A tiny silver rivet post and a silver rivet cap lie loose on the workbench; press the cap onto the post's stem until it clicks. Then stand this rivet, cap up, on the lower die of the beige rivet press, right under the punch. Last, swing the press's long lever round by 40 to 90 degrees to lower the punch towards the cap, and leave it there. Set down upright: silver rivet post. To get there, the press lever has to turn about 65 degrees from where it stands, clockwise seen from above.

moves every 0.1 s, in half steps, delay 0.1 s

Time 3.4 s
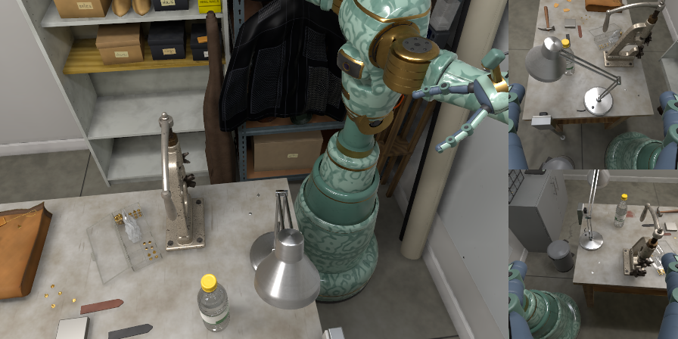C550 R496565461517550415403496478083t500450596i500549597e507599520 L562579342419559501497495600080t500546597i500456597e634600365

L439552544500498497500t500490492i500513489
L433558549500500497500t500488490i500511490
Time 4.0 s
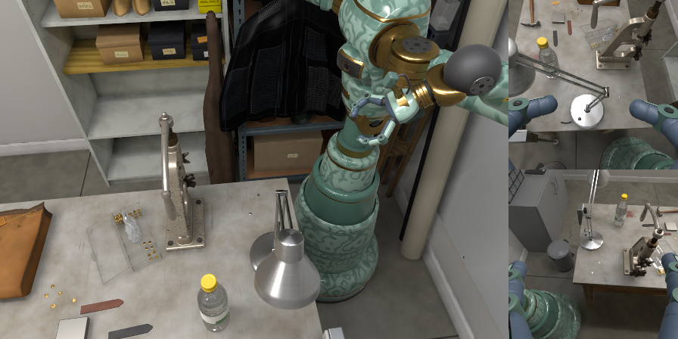C550 R496565461517550415403496478083t500450596i500549597e507599520 L542596355421561499496496600039t500525584i500476585e632599364

L430562550500500497500t500483495i500513494
L431562551500498497500t500498500i500505500
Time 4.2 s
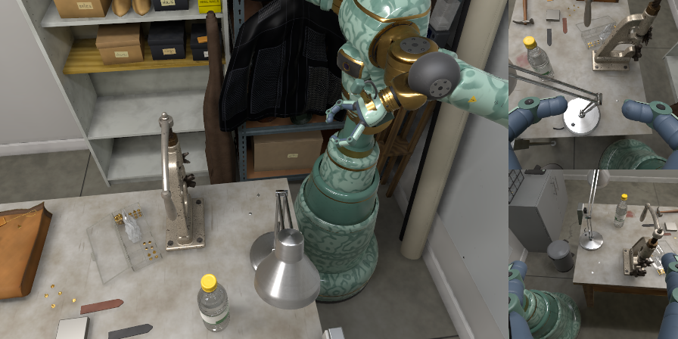C550 R496565461517550415403496478083t500450596i500549597e507599520 L532605362422562498495497600026t500518584i500481584e625596359

L434564551500498497500
L435568549500498497500t500504503i500499503
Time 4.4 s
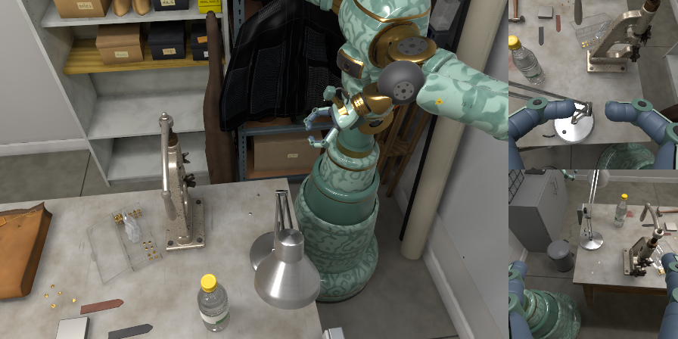C550 R496565461517550415403496478083t500450596i500549597e507599520 L524612367423563498495497600015t500513582i500487583e617596354

L438572546500498497500
L442574544498498496500t500500499i500504499
